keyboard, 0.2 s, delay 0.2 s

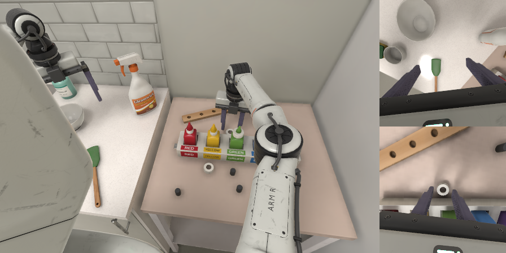R 132 633 532, 0 100 -1, 96 0 -28, 51. L -397 440 491, 0 100 0, 84 0 55, 128. Base. Camera 1538, -4 76 65, 100 6 0

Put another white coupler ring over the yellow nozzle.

R> f14 w1
